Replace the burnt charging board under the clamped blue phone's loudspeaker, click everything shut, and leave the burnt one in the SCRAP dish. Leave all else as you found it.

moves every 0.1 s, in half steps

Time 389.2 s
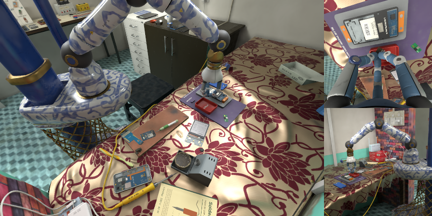C545 R552618386500600500502500400003t500491646i508504647m491504647e483513390

R491504461500544500500
R491502463500540500500
R495500478500524500500
R497500492500508500500
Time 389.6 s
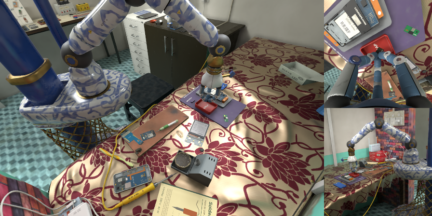C545 R550619378500600500471500404003t500491646i508504647m491504647e482512388

hold
hold
R498520500
R498540498
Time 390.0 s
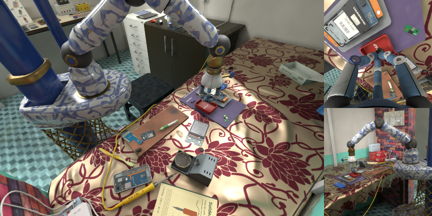C545 R550619378501600500471500404003t500491646i508504647m491504647e483513388

R498542498
R498532500i485492491m515492491
R498518500t500507496i489494493m511495493
R500508500t500500498i498499497m502499497
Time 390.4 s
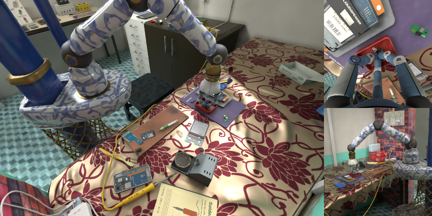C545 R550627378500600500471500404003t500491646i508504647m491504647e485516388

Rt500495500i504503499m497503499
Rt500494501i505504500m496504500
Rt500494501i505504501m495504501
Rt500497501i503502501m497502501
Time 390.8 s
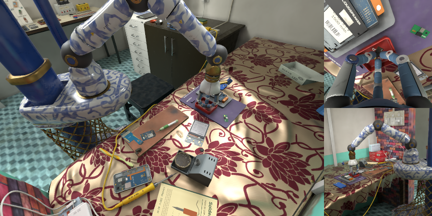C545 R550628378500600500471500404011t500486646i512507646m489507646e485516388

Ri501500500
Rt500501500
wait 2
R500496500
R500490500500502500500
R500476500500506500500
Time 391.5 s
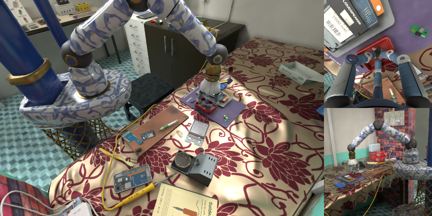C545 R550627378500600500471500404014t500485647i513507646m487508647e485516388

R500464500500510500500
R505464495500528500500e490486499
R511472490500544500500
R520486481500552500500
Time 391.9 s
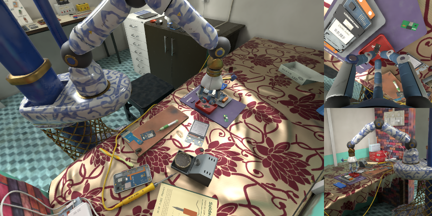C545 R551620377501600500453500412014t500485647i513507646m487508647e483513388

R527494478500554500500
R531500474500556500500
R531500474500554500500
R529500474500554500500
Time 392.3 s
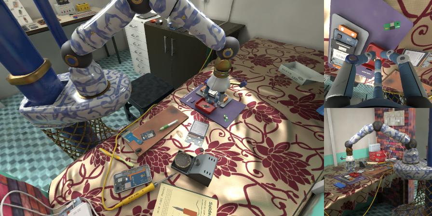C545 R557619372501600500422500437014t500485647i513507646m487508647e486519389

R529500474500554500500
R531500474500554500500
R531500474500554500500
R531500474500554498500
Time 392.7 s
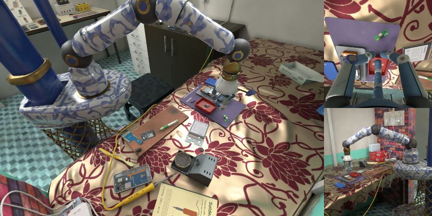C545 R563619366500600500404500472014t500485647i513507646m487508647e490526388

R529502474500554498500
R522508481500550500500
R513516488500544500500
R505512495500526498500
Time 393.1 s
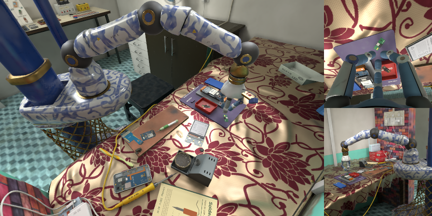C545 R567620362500600499400500505014t500485647i513507646m487508647e493534386

R502504500500510498500
hold
hold
R499510492
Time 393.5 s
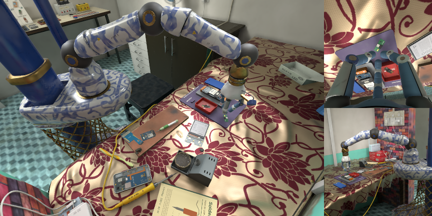C545 R568622362501600499401501513014t500485647i513507646m487508647e493534386

R500522484
R500528482
R500528488
R499522494
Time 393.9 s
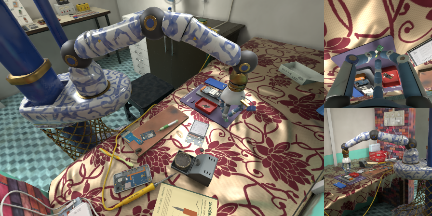C545 R568627359501600499401501513014t500485647i513507646m487508647e494537385

R500516498t500503500i498499500m502498500
R500508500t500505500i496498500m504497500
R500504500t500505500i496498500m504497500
Rt500505500i496498500m505497500
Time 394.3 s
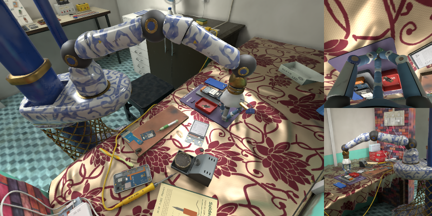C545 R568629359501600499401501513009t500489647i511506647m489506647e495539384

Rt500505500i496498500m505497500
Rt500505500i496497500m505497500
Rt500502499i497499499m503498498
Rt500506496i492496495m508496494
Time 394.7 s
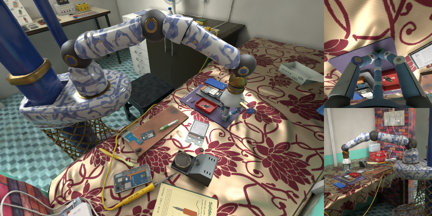C545 R568629359501600499401501513003t500492647i509505648m491505648e495539384

Rt500510494i487493491m513493491
Rt500511493i486492490m515492490
Rt500508495i490494493m511494493
hold
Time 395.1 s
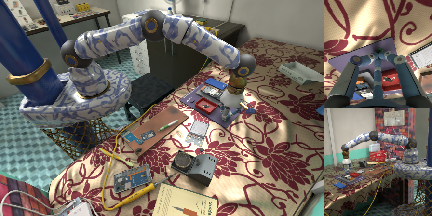C545 R568629359501600499401501513003t500492647i509505647m491505647e495539384

Rt500508496
hold
hold
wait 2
R500498500
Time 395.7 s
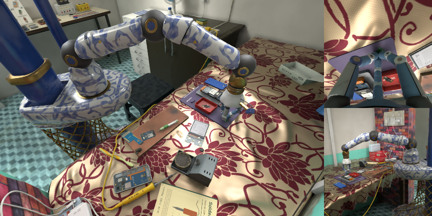C545 R568629359501600499401501513003t500492647i509505647m491505647e495539384

R500492500
R500476500500492500500
R500458500500482500500
R500452500500466500500
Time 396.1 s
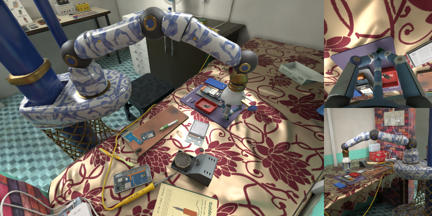C545 R568624359501600499400501507003t500492647i509505647m491505647e494536384

R499454504500450500500
R496464515500440500500
R492476529500440502500t500510495i487493493m513493492
R489488540498440502500t500511494i486492491m514492491
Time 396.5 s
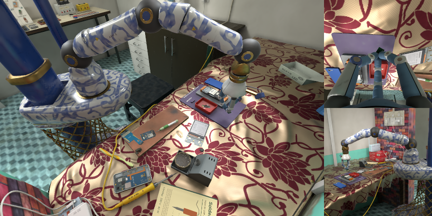C545 R567617362501600500405501467003t500492647i509505647m491505647e492530385

R488494546498440500500i485492491m515492491
R486496548500440500500
R487498550500440500500
R488498548500442500500
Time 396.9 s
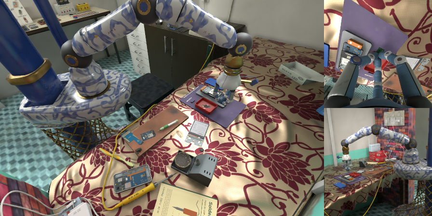C545 R565616370501600499425500434003t500492647i509505647m491505647e490525389

R487500550500442500500
R487498550500442500500
R486498548498442500500
R489498550498440500500e491484507
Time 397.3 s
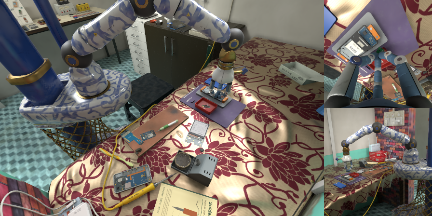C545 R562616381501600499459500409003t500492647i509505647m491505647e487520392

R487498550500440500500
R488498548500440500500
R487498550500440500500
R487500550500440502500
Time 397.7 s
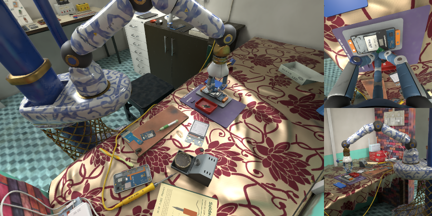C545 R559616393501600499509499400003t500492647i509505647m491505647e486517394

R488498548500442502500
R488500546500442500500
R488502544500442500500
R492514529500446500500
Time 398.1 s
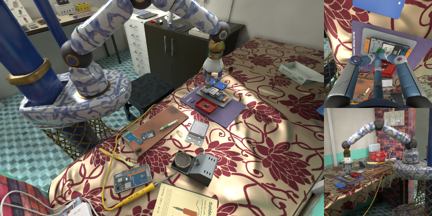C545 R557616403501600499550498413003t500492647i509505647m491505647e485516396

R496526515500452500500
R499522504500470500500
hold
Rt500508496i489494494m511494494
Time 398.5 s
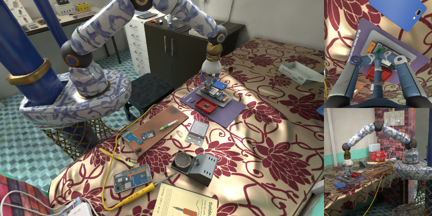C545 R557620405501600499568498427003t500492647i509505647m491505647e486517395

hold
R500500498
R500504498
R500508498500502500500
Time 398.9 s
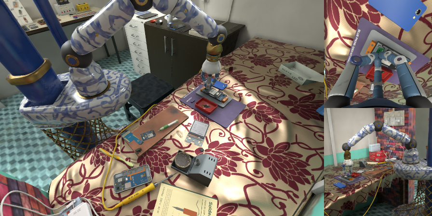C545 R557620405501600499568498427003t500492647i509505647m491505647e486517395

R500510500
R500510500
R500508500
R500506500
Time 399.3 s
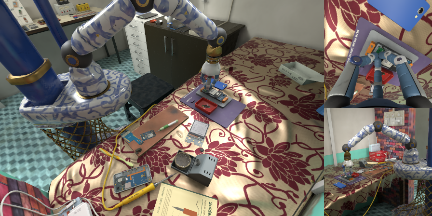C545 R557622405501600499567499426003t500492647i509505647m491505647e486518395

R500504500
Ri490494494
Rt500504497i493496495m507496495
Rt500498499i499500498m501500498
Rt500494500i503502499m496502499
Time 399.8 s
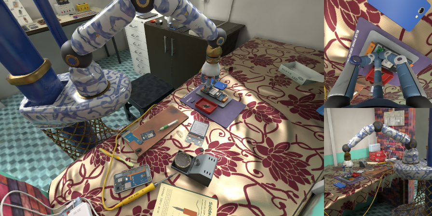C545 R557622405501600499567498426003t500492646i509505647m491505647e486519395

Rt500493500i504503500m495503500
Rt500493501
hold
R500496500t500497500i503502500m497502500
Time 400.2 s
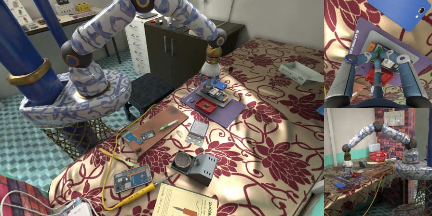C545 R557623405501600499567499426015t500484647i513507646m487507646e486519395

R498482500498494500500t500493500i507504500m493504500
R500468500496484499500t500488500i511507500m489507500
R500466500492472499500t500484500i515508500m485509500
R504472497490462497500t500483500i516509500m484509500
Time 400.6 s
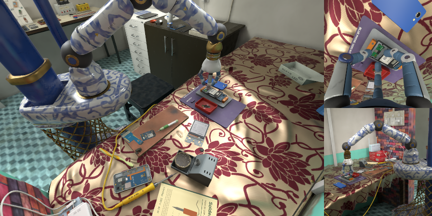C545 R557617405502600496575496434038t500472647i523513646m477513646e485516396

R509484491490456497500
R514490484490454497500
R517496479488456498500
R519496479488456498500
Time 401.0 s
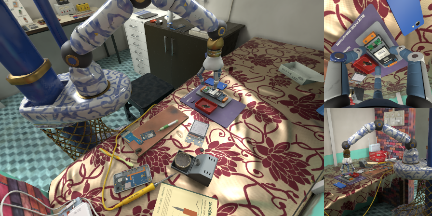C545 R559615401506599489592490462063t500461647i534519646m466520646e484515396

R519498479490454497500
R519498477490454497500
R519498477488456498500
R519498479488456498500
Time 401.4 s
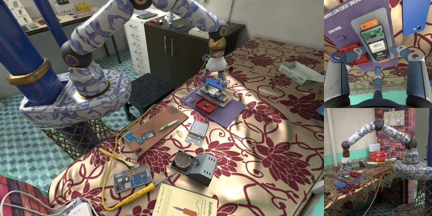C545 R564614397512598484599487495063t500461647i534520646m466520646e485516394

R519498479490456497500
R517496479490460497500
R510498486494474499500
hold
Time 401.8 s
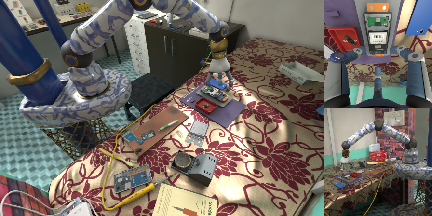C545 R567614393517597481596487523063t500461647i534520646m466520646e485516392

R500500500
hold
R502500500498500498500
R509512491495500495500
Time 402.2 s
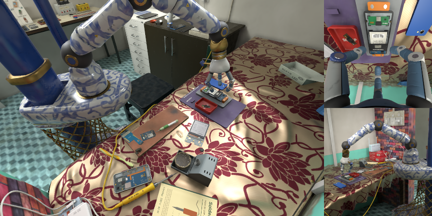C545 R568614393518596480596487524063t500461647i534520646m466520646e485516392

R516522484495498491500
R516528484495498493500
R511526488497500494500
R505518495e505510495
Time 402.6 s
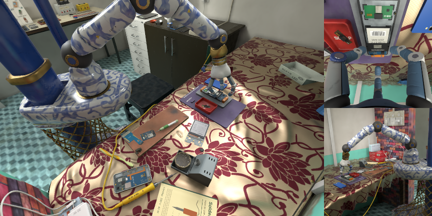C545 R571620390523595478595483525063t500461647i534520646m466520646e487519393

hold
hold
Rt500503500i498499500m502499500
Ri497499500m503498500
Rt500506499i492496499m508496499
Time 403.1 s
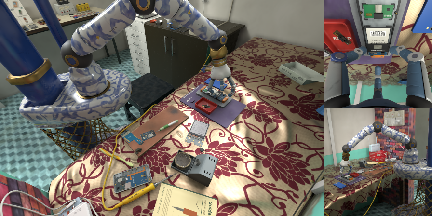C545 R571620390523595478595483525061t500462647i534519646m466519646e487520392

Rt500501500i499500500m501500500
Rt500504499i496497499m504498499
Rt500501501i499499501m501499501
Rt500501500i498499500m502499500
Rt500505499i494496499m506496499
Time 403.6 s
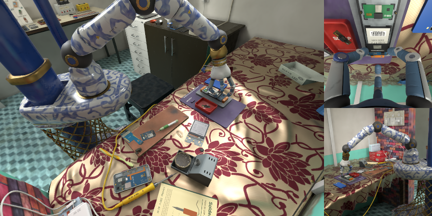C545 R571620390523595478595483525050t500467646i528517646m472516646e487520392

Rt500501500i499499500m501499500
Rt500504499i495497499m505497499
Rt500508498i491494497m507496498
hold
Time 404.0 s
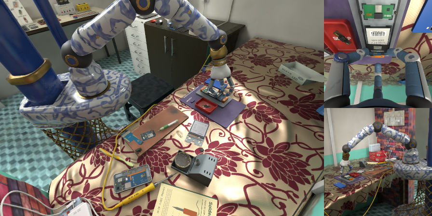C545 R571620390523595478595483525043t500468646i526518646m478513645e487520392

hold
Rt500508498i492492497m503498499
hold
R500496500
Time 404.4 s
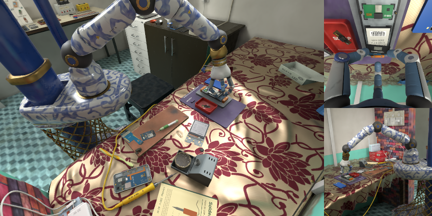C545 R571620390523595478595483525039t500468646i524519646m482510644e487520392

R500492500
R500488500
R498486500
R491484509498498500500
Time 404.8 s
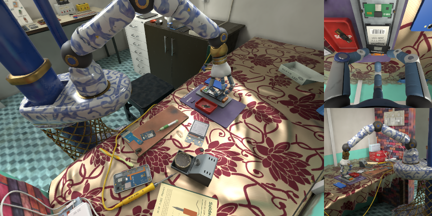C545 R570618390523595478595483525039t500468646i523519646m482510644e486518392

R479482523498496502500
R463488541496494503500
R455496553496492503500
R458504548496492503500
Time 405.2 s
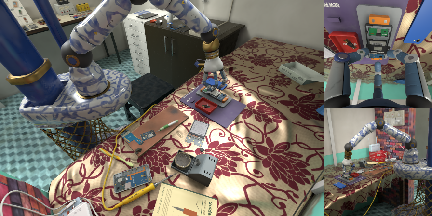C545 R563616399523594477594484530039t500468646i523519646m482510644e483513397

R472508532498494502500
R486506516498496502500
hold
hold
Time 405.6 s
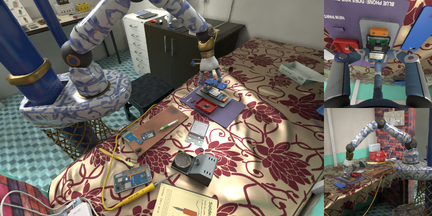C545 R560617402523594476593486533039t500468646i523519646m482510644e481511400

hold
R500510500500498502500
R498518502500494502500
R498518502
R500510502
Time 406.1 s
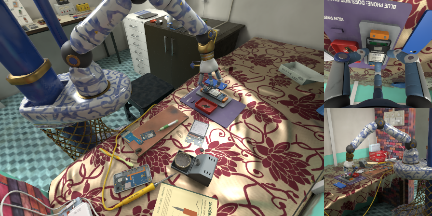C545 R560620402522595477593487535039t500468646i523519646m482510644e482513399

R500508500
R500506500
R500504500
Ri493492497
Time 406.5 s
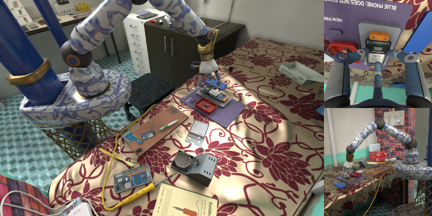C545 R560621402522595477593487535039t500468646i523519646m482510644e483513400

Rt500504499i497495498m496503501
Rt500496500i505499500m489507503
R500504498500500500500t500492501i510502501m484509503
Rt500490501i511503501m487508502
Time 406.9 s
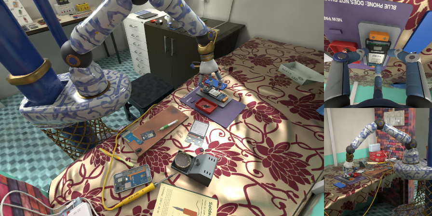C545 R560621402522595477593487535052t500467646i528520646m471517646e483513400

Rt500490501i512502501
Rt500490501i507500500m496502500
Ri502499500
R500498500t500501500
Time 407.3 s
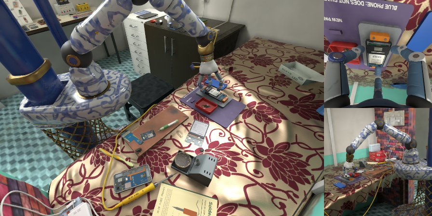C545 R560621402522595477593487535068t500456647i536521647m465520646e483514400

R500494500
R500490500
R500486500
R500486500
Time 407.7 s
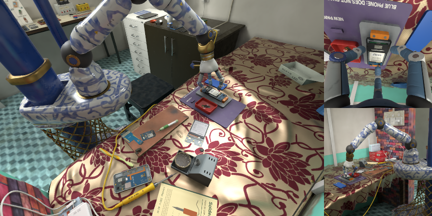C545 R560620402522595477593487535066t500459647i536520647m465520646e482513400

R500488500
R500490500t500503500i497499500m502499500
R500494500505504503500t500509500i493496500m507496500
R498498500509508507500t500512500i490494500m510494500
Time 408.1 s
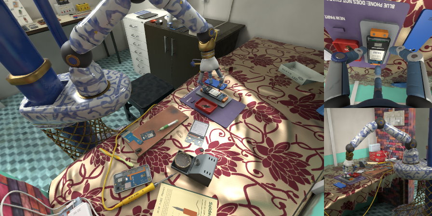C545 R560618402520595478594487533056t500464647i532518647m468518647e482512399

R498502500511510507500t500512500i490494500m510494500
R498502500511510507500t500503499i496498499m504498499
R498502500511510507500t500507497i492495497m508496497
R498502498511510507500t500501500i499500500m500501500
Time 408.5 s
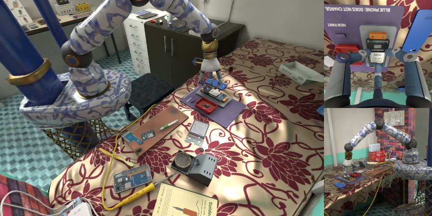C545 R559618402514598485596490525036t500474645i523513645m477513645e483514395

Rt500504500i496498500m503498500
R500500500502502502500t500505499i494497498m506497498
Rt500500501i500500501m500500501
Rt500498501m499501501
